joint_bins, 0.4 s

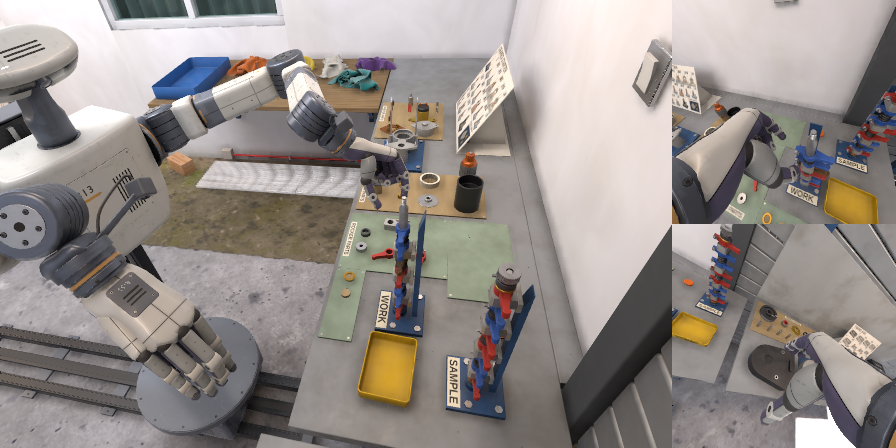R joints 121 47 -96 98 85 -81 51, 588 -211 404, 0 0 -100, 100 0 0, 96, tips 15 -12 123, 21 106 124, 4 106 125, -13 107 122, -28 104 102. L joints 108 47 -96 98 59 -82 118, 668 244 338, 41 -28 -87, -57 -82 0, 29, tips 15 -16 124, 15 -77 125, 6 -43 74, -10 -40 66, -22 -39 60. Torso joints 655. Camera 906 -331 833, -41 62 -67, 87 48 -9

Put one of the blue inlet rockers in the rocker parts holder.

128 128 128 128 128 128 128 255 128 128 128 128 128 128 128 128 128 128 128 128 128 128 128 119 112 124 112 121 136 133 78 128 128 128 128 128 128 128 128 128 128 128 128 128 128 128 128
